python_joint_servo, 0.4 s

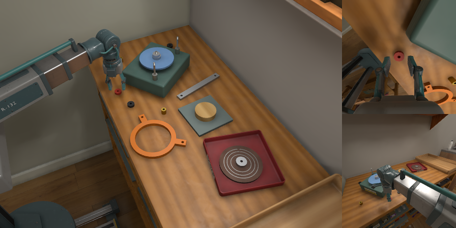R joints -17 93 64 64 0 -93 -47, 612 172 44, 0 0 -100, 90 -44 0, 44. Torso joints 614. Base. Camera 419 -774 916, 28 60 -75, 90 -44 -1
arm.servo_j([-0.297, 1.619, 0.064, 0.064, 0.000, -1.618, -0.821])
arm.gripper.move(0.044)
torso.move(0.614)
base.move(0.000, 0.000, 0.000)

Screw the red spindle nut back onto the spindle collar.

arm.servo_j([-0.297, 1.577, 0.064, 0.064, 0.000, -1.577, -0.820])
arm.gripper.move(0.004)
